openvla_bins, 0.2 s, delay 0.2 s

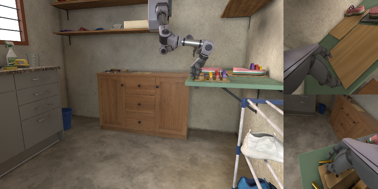R 377 -122 1319, -6 100 -8, -41 5 91, 5, tips 15 32 124, 22 61 126, 5 43 74, -11 41 66, -27 37 59. L 636 -438 2113, 1 98 21, -89 -9 45, 74, tips 15 -2 125, 25 -91 126, 5 -91 125, -11 -40 66, -27 -38 59. Base. Camera 1049, 0 -98 -22

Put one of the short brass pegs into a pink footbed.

128 129 128 128 128 128 11 128 129 128 128 126 128 128 128 128 128 128 128 128 128 128 128 128 128 128 128 128 197 128 128 128 128 128 128 128 128 128 128 128 128 128 128 128 128 128 128
